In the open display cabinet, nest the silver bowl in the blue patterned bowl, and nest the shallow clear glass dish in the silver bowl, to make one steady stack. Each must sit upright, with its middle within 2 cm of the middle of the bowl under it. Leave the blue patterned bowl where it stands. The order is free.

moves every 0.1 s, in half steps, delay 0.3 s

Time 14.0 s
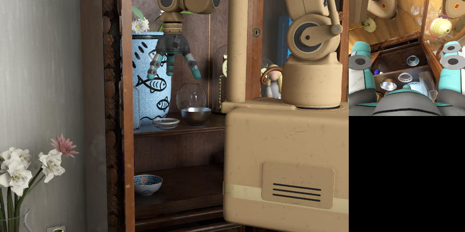C510 R499527592500600500408500539132t500420620i570540620m430540620e571412551

hold
R500502500
R500512500e500514500
R500526500e502528500
R500538500e502540500
R502546500e496544503
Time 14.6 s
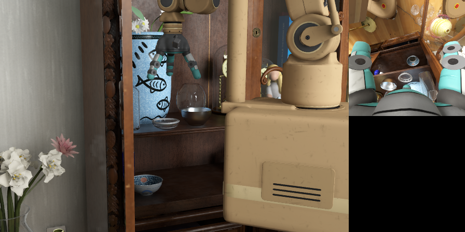C510 R499527592500600500408500539132t500420620i570540620m430540620e571413551

R502554500e495546503
R500550500e495544503
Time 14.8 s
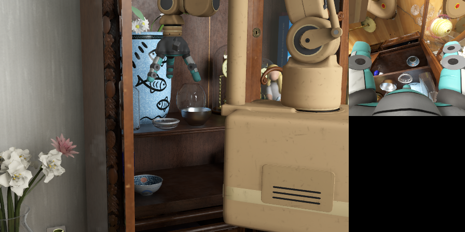C510 R499531592500600500408500539132t500420620i570540620m430540620e571417551

R500542500e498542500
R500540500e502542500
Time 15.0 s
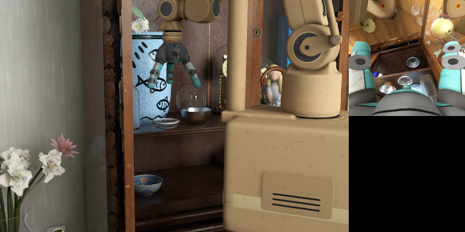C510 R499536592500600500408500539132t500420620i570540620m430540620e570422551

R500542500e500542500
R500540500e502542500
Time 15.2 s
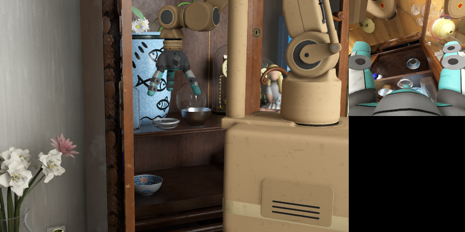C510 R499541592500600500408500539132t500420620i570540620m430540620e570426552

R500542500e502542500
R502542498e500542500
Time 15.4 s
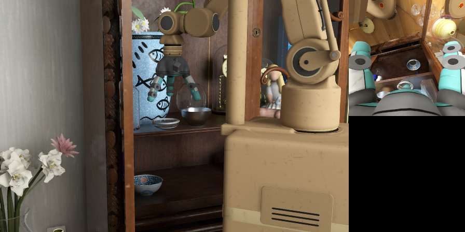C510 R499546592500600500408500539132t500420620i570540620m430540620e570430552

R500540500e502542500
R500538500e504542497
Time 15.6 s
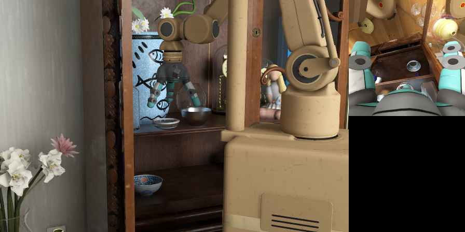C510 R499550592500600500408500539132t500420620i570540620m430540620e570435552

R500540500e502542500
R500542500e500542500
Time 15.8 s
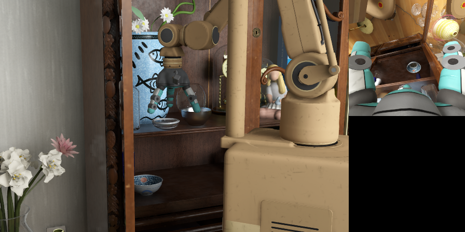C510 R499555592500600500408500539132t500420620i570540620m430540620e570439552

R500538500e504542497
R500526500e511538494
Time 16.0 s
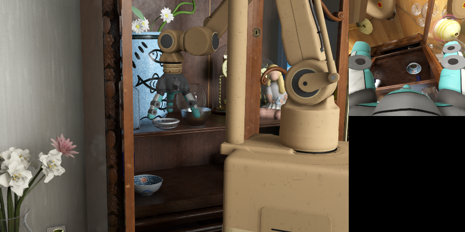C510 R499559592500600500408500539132t500420620i570540620m430540620e570444552

R502512500e509522494
hold
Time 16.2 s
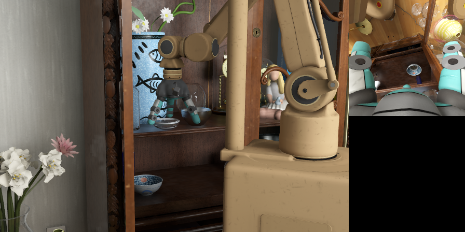C510 R499564592500600500408500539132t500420620i570540620m430540620e570448552

hold
hold
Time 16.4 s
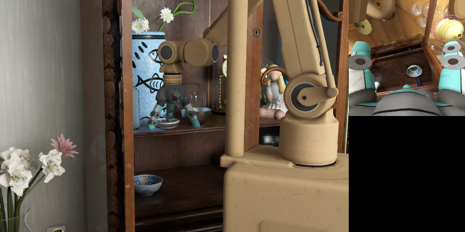C510 R499566592500600500408500539132t500420620i570540620m430540620e571451551

hold
R508500519503502505500t500501500
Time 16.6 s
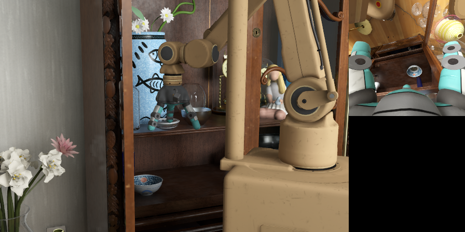C510 R499566592500600500408500539132t500420620i570540620m430540620e571451551

R518500539507502513500t500504500i496498500m504498500
R528500558510504520500t500507500i493496500m507496500
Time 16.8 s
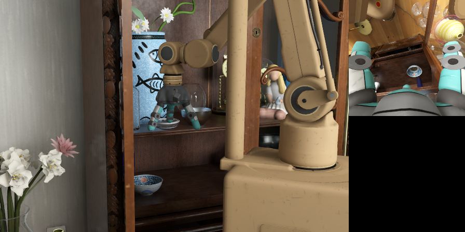C510 R499566592500600500408500539132t500420620i570540620m430540620e571451551

R530498569511504524500t500510500i491495500m509495500
R532498577513504524500t500511499i491495499m509495499
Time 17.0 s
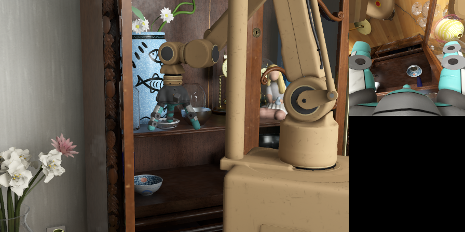C510 R500566595498600501408497540132t500420620i569540620m431540620e573451551

R531500582513506524500t500511499i491495499m509495499
R527500582513506522500t500511499i491495499m509495499
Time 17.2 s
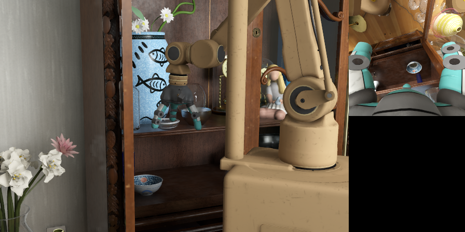C510 R503566601489599505410488541127t500425620i564537620m436537620e576450551

R521498584510504518500t500511500i491495500m509495500
R513498585509502514500t500511500i490494500m510494500
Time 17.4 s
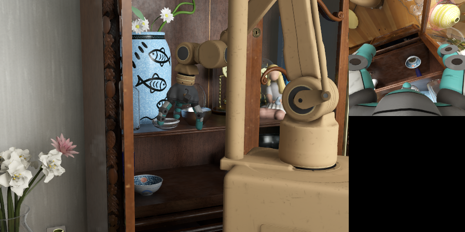C510 R506566610481598509412479542114t500432620i559534620m441534620e577450552

R507500586506502511500t500511500i490494500m510494500
R501500586506502507500t500511500i490494500m510494500
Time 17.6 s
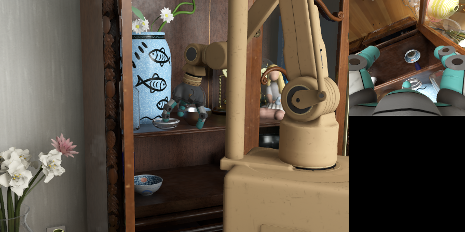C510 R508566618473595513414470542102t500439619i554531619m446531619e578450554

R497498586503502505500t500512500i490494500m510494500
R493498585t500512500i490494500m510494500
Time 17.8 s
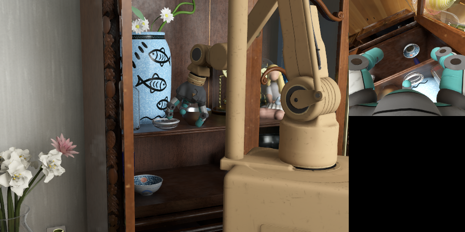C510 R509566628469594516416465542089t500445619i548528620m452528620e576451558

R493498585502502502500t500512500i490494500m510494500
R492500581503500504500t500511500i489494500m511494500
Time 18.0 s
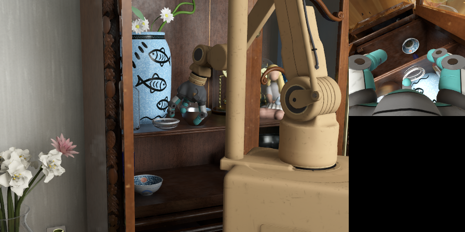C510 R509566637467593517417463542077t500452619i543525620m457525620e574453563

R493500575503500504500t500510500i490494500m510494500
R494500560t500505498i493496497m507496497
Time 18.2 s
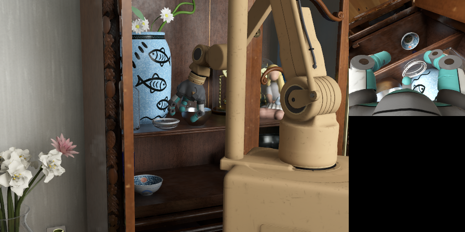C510 R508565646466592517418462542063t500459619i537522620m463522620e572455568

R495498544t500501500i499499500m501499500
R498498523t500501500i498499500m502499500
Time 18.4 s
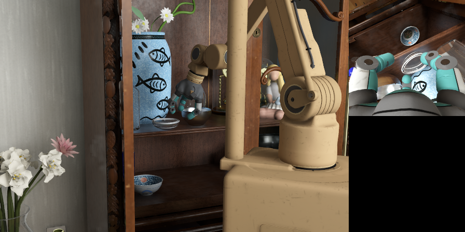C510 R507566654464592518418460542050t500466620i532518620m468518620e570457573

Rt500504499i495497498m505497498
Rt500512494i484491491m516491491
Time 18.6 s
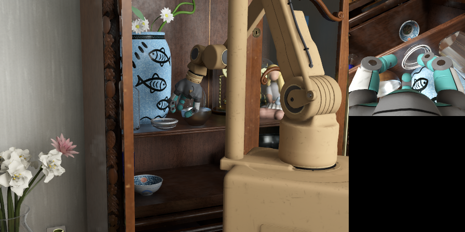C510 R506566660464592518419460542041t500469619i527516619m473516619e569459576

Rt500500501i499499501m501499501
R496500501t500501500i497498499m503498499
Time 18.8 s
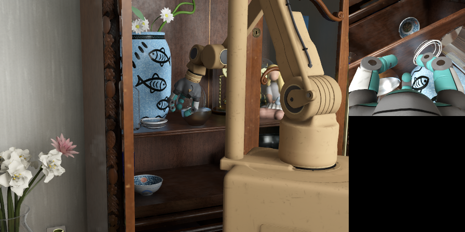C510 R506565662464592518419460542041t500469619i527516619m473516619e569459577

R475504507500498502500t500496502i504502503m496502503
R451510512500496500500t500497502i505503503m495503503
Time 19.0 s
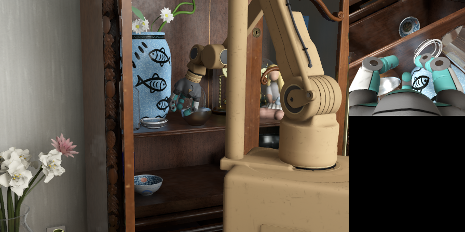C510 R506565662464592518419460542026t500476616i520511616m480511616e569459577

R436520517500494500500
R436530517
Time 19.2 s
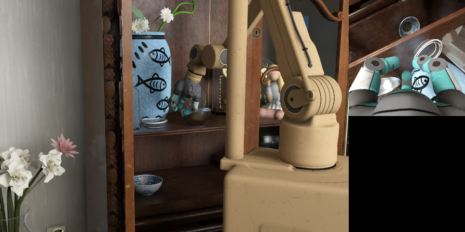C510 R505565662464591518419460542028t500474618i521512617m479512617e568460578

R454538513500496500500i501501500m499501500
R473540509500498500500
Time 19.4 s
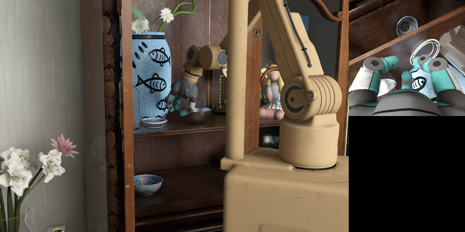C510 R499567664464592518418460540033t500472619i523513619m477513619e565462581

R485538507
R487532507
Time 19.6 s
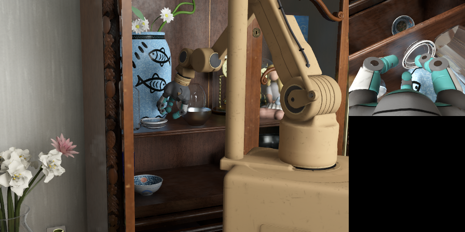C510 R493571666463591517417460539037t500471620i525515620m475515620e561466584

R493518504
R498506500
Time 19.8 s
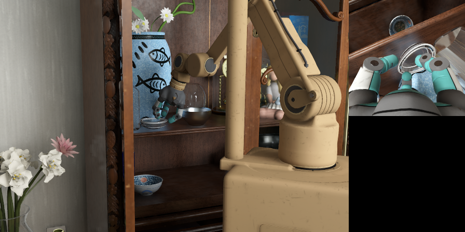C510 R491575667463591517417460539037t500471620i525515619m475515619e559468587

Rt500502500i500500501m500500501
Rt500506500i497498501m503498501
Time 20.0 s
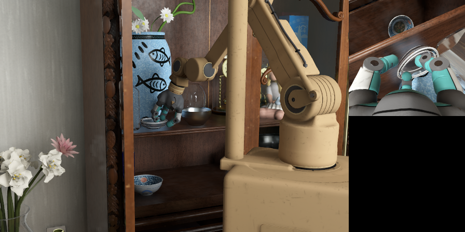C510 R489578667463591517417459539036t500471620i525514619m475514619e557469588

hold
Rt500506500i495497500m505497500
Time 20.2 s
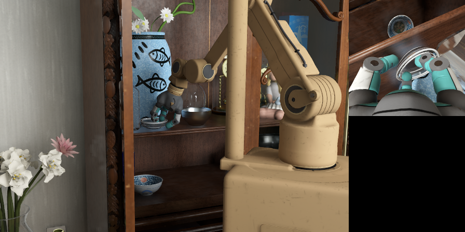C510 R489578667463591517417459539036t500471620i525514619m475514619e557469588

Rt500506500i495497500m505497500
Rt500501500i494496502m506497502
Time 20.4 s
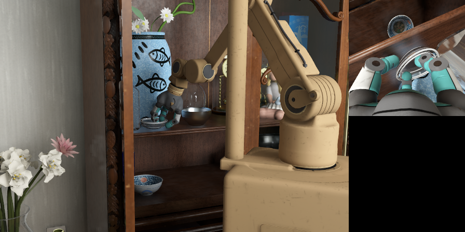C510 R489578667463591517417459539031t500475620i523513620m477514620e557469588

Rt500500499i493496502m506496502
Ri492495500m507496501
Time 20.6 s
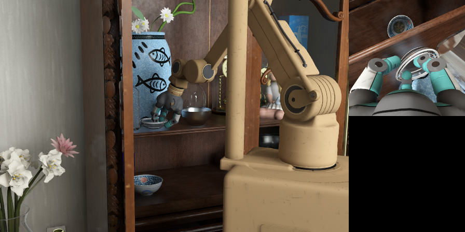C510 R489578667463591517417459539027t500477620i522512620m479512620e557470588

Ri492496498
Rm506497498
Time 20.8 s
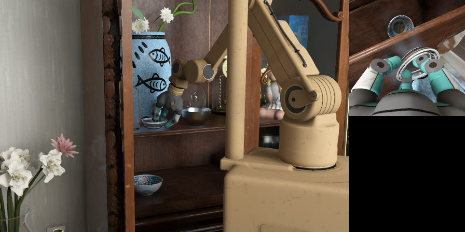C510 R489578667463591517417459539024t500477620i520511623m481511622e557470588

hold
hold
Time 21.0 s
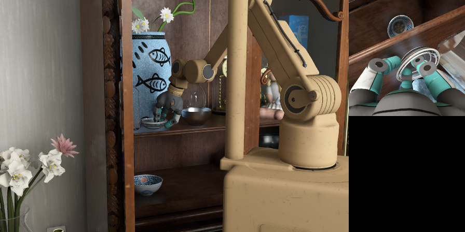C510 R489578667463591517417460539019t500477620i516509623m484509623e557470588

hold
Rm502499499
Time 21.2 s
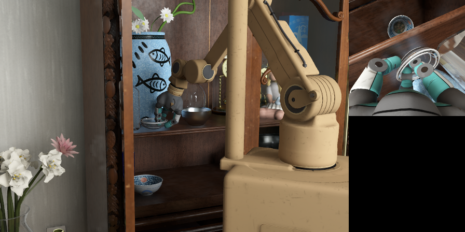C510 R489578667463591517417460539015t500477620i513507622m486508622e557470588

hold
Ri503502501
Rt500503498i498499499m502499499
Rt500508495i491495494m509495494
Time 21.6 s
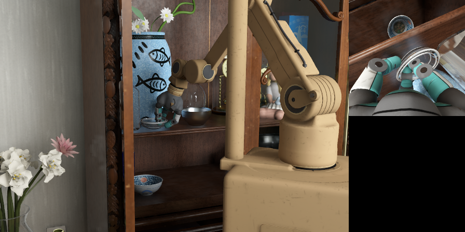C510 R489578667463591517417460539013t500477620i513507621m488507621e557470588

Rt500510495i488493492m512493492
Rt500510495i489494492m512493491
Rt500512494i487493490m512493490
Rt500513492i485491487m514492487
